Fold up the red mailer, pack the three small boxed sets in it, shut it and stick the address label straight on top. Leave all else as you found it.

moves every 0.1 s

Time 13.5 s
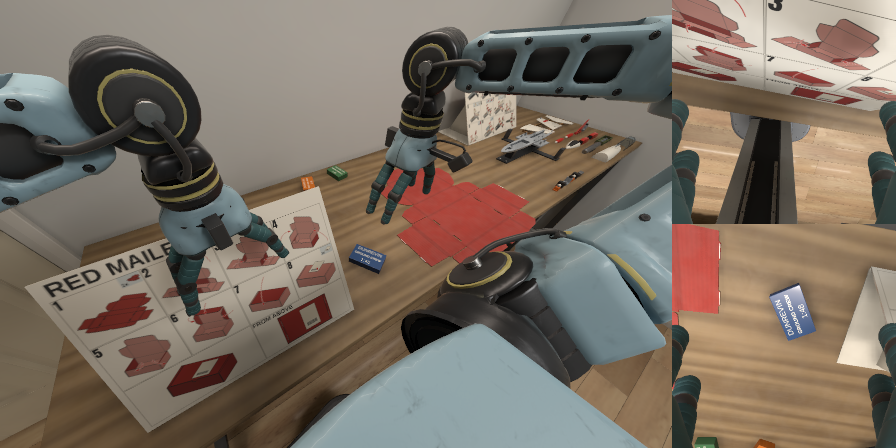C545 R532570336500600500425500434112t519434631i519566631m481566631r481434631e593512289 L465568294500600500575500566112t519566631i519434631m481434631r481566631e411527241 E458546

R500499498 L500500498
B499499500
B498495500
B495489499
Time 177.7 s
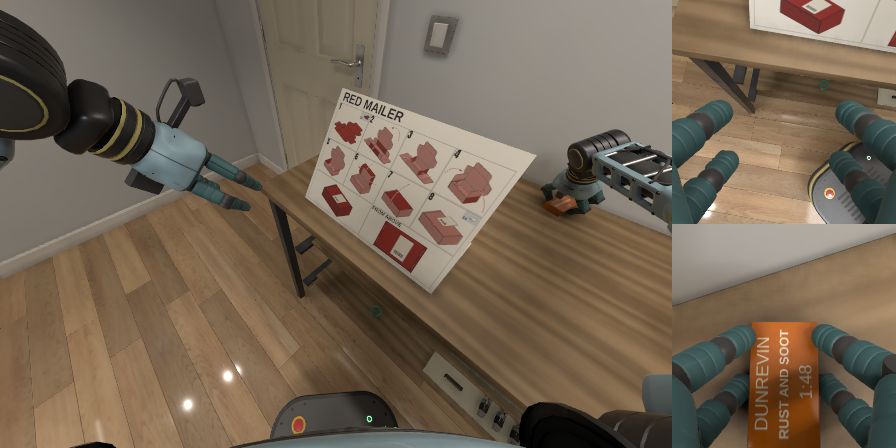C548 R662605366552582524543499410033t518475631i519525631m481528632r481471632e614550279 L458557321533582547581501441062t519539631i519461631m481461631r481539631e382551265 E496548

R496473497m500490498
R492463495m500489497r500511497
R489456494
R489456493m500488497r500512497
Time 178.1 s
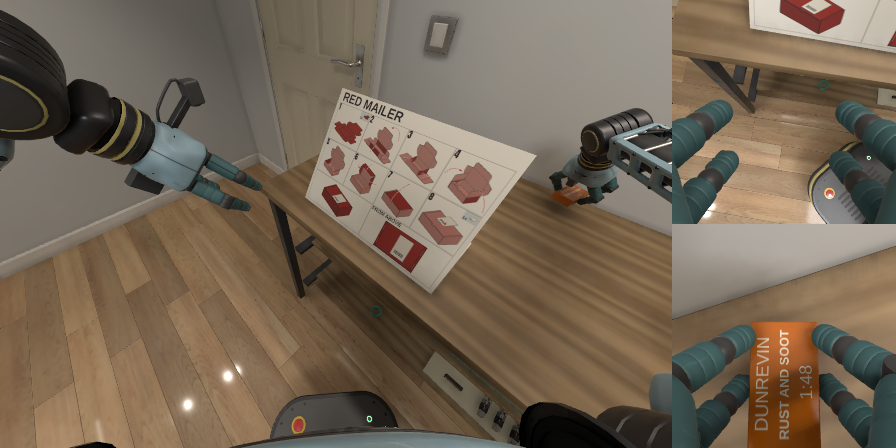C548 R659594365552582525544500410033t518475631i519525631m481528632r481472632e615547276 L458557321533582547581501441062t519539631i519461631m481461631r481539631e382551265 E496548

R491468495r500513497
R495482496m500487497
Rm500486496r500514497
hold
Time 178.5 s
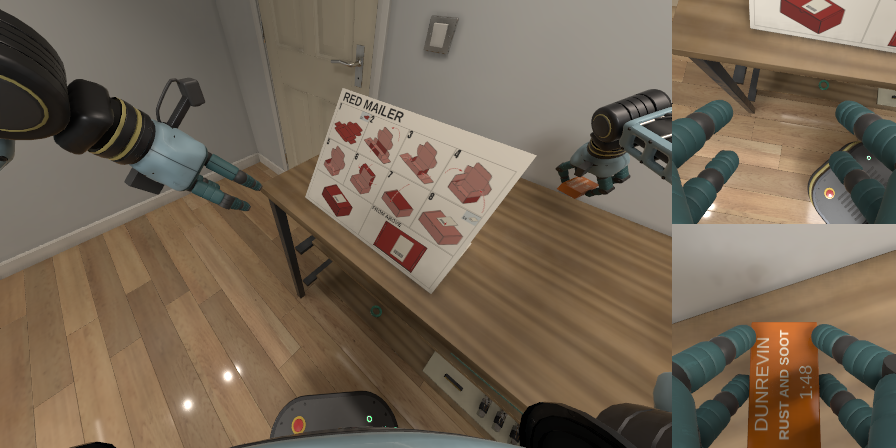C548 R658588364552582525543500410033t518475631i519525631m481528631r481472632e616545275 L458557321533582547581501441062t519539631i519461631m481461631r481539631e382551265 E496548

Rm500485496r500515496
R499499499
R493490503500495500500m500484496r500516496
R482474511500486500500
R470459516500477500500m500483496r500517496
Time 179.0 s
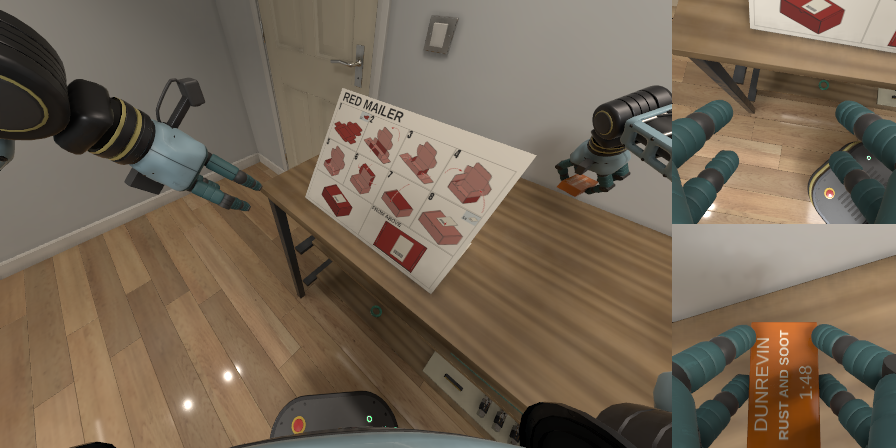C548 R656585365550582527548499412033t518475631i519525631m481528631r481472632e616544274 L458557321533582547581501441062t519539631i519461631m481461631r481539631e382551265 E496548

R462450517501472500500m500483495r500518495
R458449514501470500500m500482495e500484497
R457449511500470500500r500519495
R454451508500470500500m500481495
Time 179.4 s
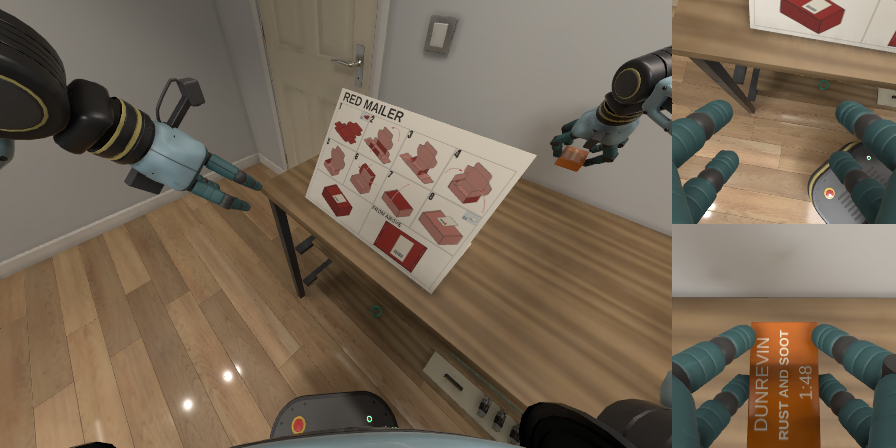C548 R643569371539582542574500433033t518475631i519525631m481528631r481472632e616540273 L458557321533582547581501441062t519539631i519461631m481461631r481539631e382551265 E496548

R452452505500470500500r500520494
R451454502500470500500m500480495
R450454499500470501500m500480494r500521494
R449456496500470501500m500479494
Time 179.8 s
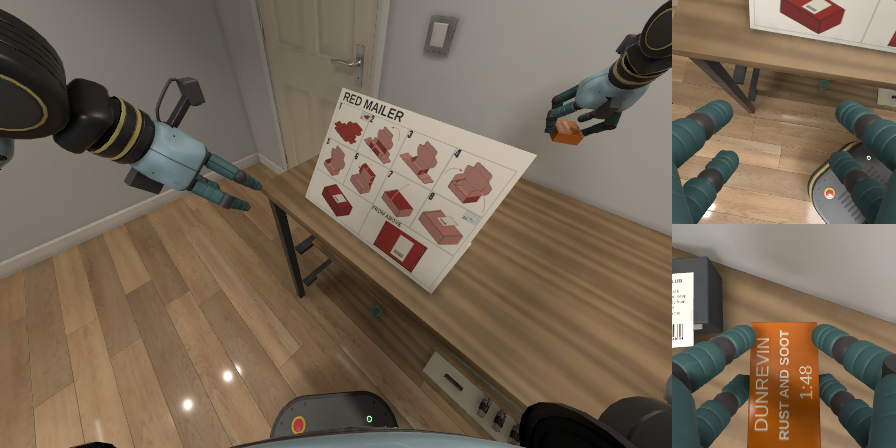C548 R627553373522582553592499462033t518475631i519525631m481528631r481472631e616536272 L458557321533582547581501441062t519539631i519461631m481461631r481539631e382551265 E496548

R447457494500470501500r500522494
R446459492500470500500m500478494r500522493
R446460490500470500500e492485505
R446461488500469501500m500477493r500523493e491484505
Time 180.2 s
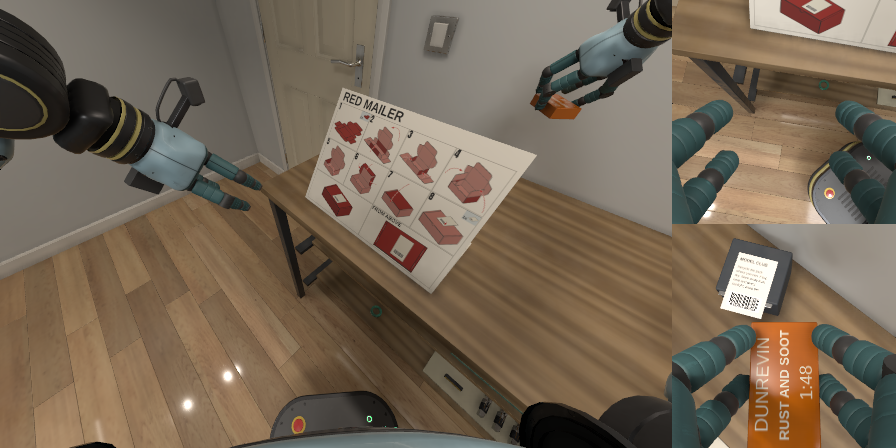C548 R611541371506582557600499491033t518475631i519525631m481528631r481472631e614532273 L458557321533582547581501441062t519539631i519461631m481461631r481539631e382551265 E496548

R445462487500469501500
R445463485500470501500m500476493r500524493
R444464484500470500500r500524492
R454471486499475500500m500475493r500525492
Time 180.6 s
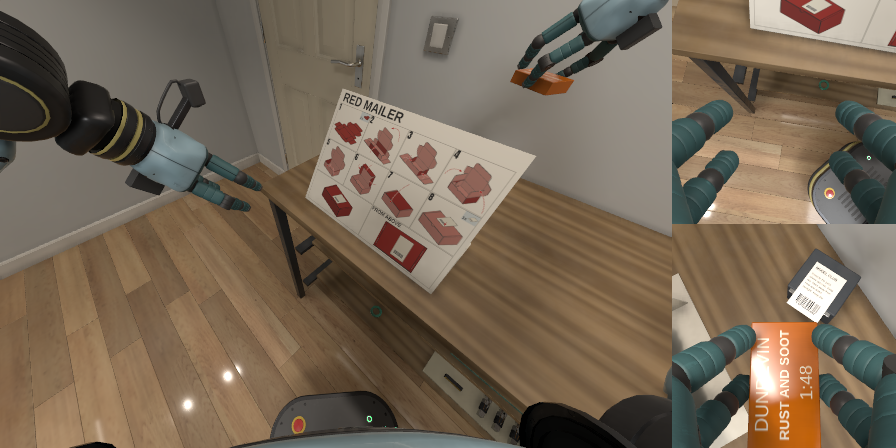C548 R592529367485582556597499526033t518475631i519525631m481528631r481472631e610527275 L458557321533582547581501441062t519539631i519461631m481461631r481539631e382551265 E496548

R471482490499484501500m500475492
Rm500474492
Rr500526491
Rm500473491
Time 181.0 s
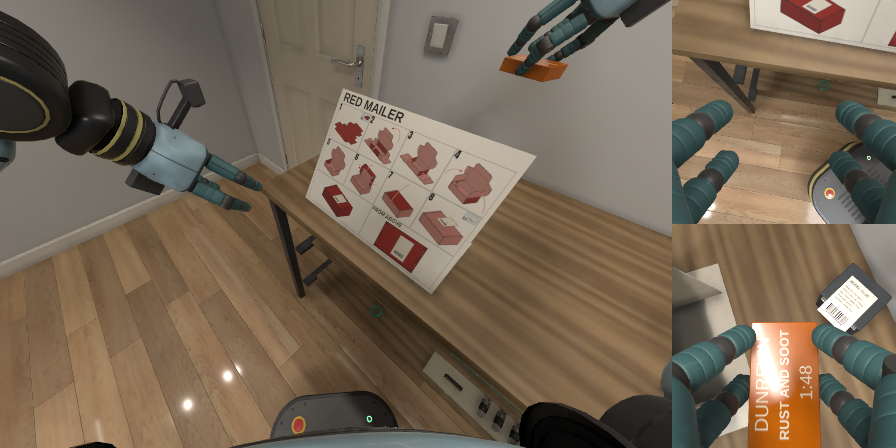C548 R583523364475582552590500543033t518475631i519525631m481528632r481472631e608525277 L459557321533582547581501441062t519539631i519461631m481461631r481539631e382551265 E496548

Rr500527491
hold
R499499499m500472491
R499495499m500472490r500528490e499494500 L500495499e500496501
R499488499m500471490e499487500 L500488499e500489501
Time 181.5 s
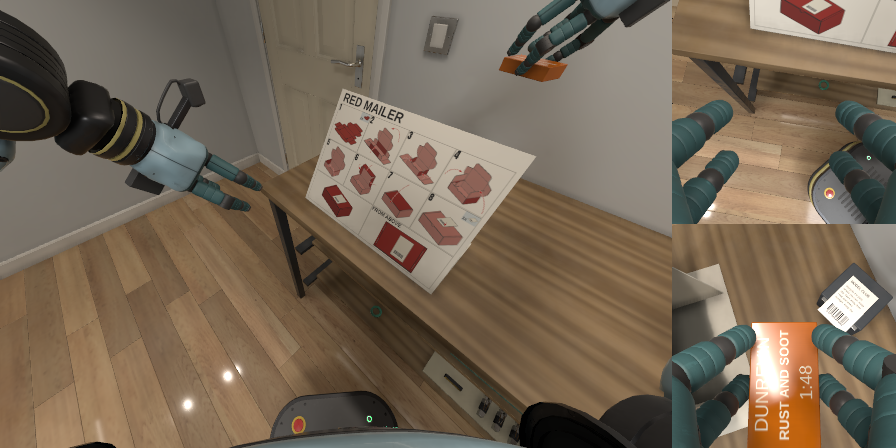C548 R583523365475582551590500543033t518475631i519525631m481528632r481473631e608526277 L459557321533582547581501441062t519539631i519461631m481461631r481539631e382552265 E496548

R500478499r500529490e499478500 L500478499e501480501
R500470498e498472501 L499471498e501473501
R500465498m500470489r500530489e496468502 L499466498e501470502
R499467498e497469502 L499467499e501471502
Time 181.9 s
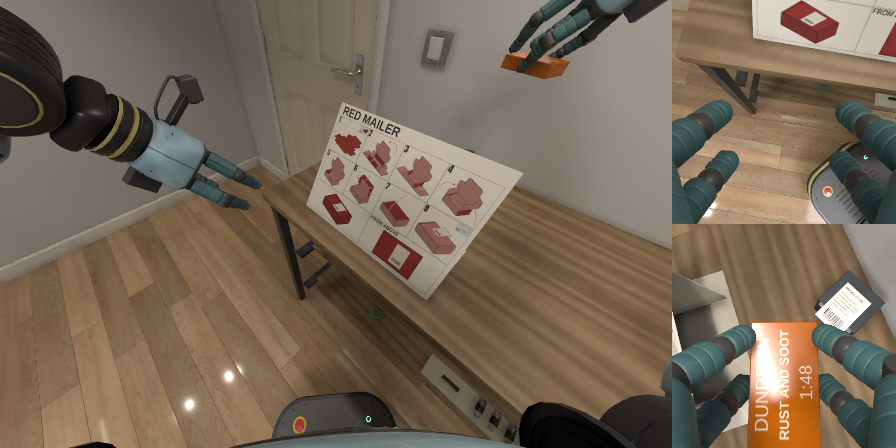C548 R583521364475582552590500543033t518475631i519525631m481527632r481473631e608525277 L458556321533582547581501441062t519539631i519461631m481461631r481539631e382552265 E496548

R499468499m500469489e497470502 L500468499e501471502
R499472499m500469488r500531488e499472501 L500471499e501472501
R500473499e499473501 L500473499e500473501
R500475498m500468488e501475500 L500476499e500475500
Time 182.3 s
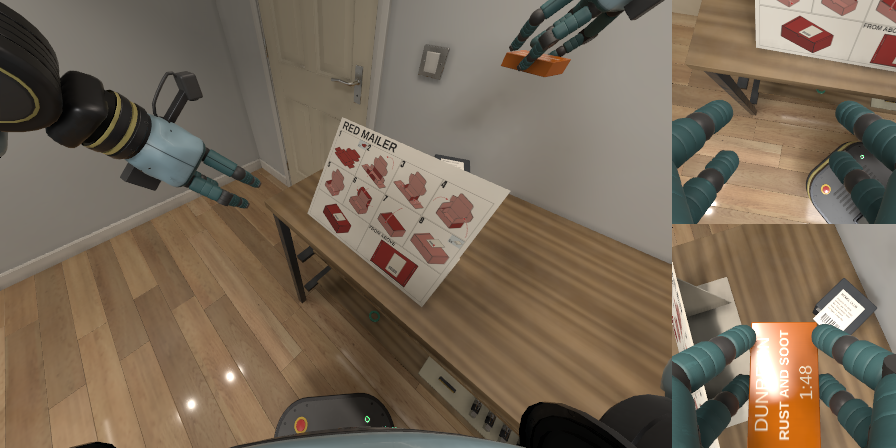C548 R583521364475582551590500543033t518475631i519525631m481527632r481473631e607524277 L458556321533582546581501441062t519539631i519461631m481461631r481539631e382551265 E496548

R500480498r500532488e503478499 L500481499e499477498
R499488499m500468487
Rm500467487r500533487
hold
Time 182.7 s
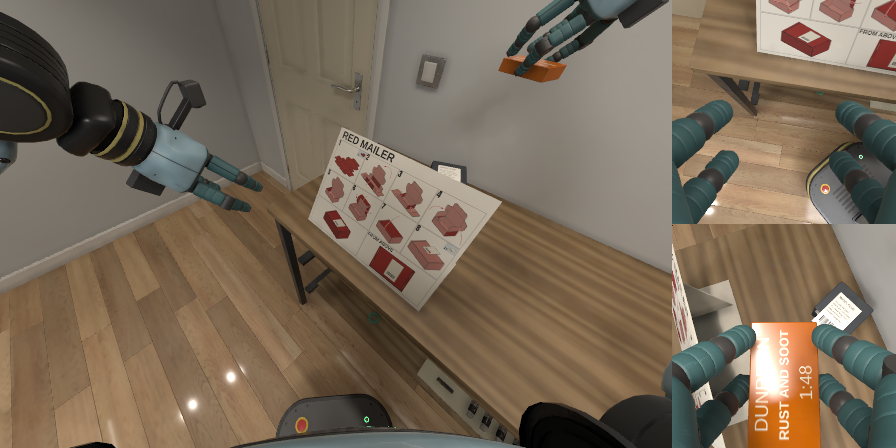C548 R583523365475582552590500543033t518475631i519525631m481527632r481473631e608525277 L459558321533582547581501441062t519539631i519461631m481461631r481539631e382551265 E496548

L499499499
Rm500466486r500534487
Rr500534486
Rr500535486
Rm500465485 B498498497
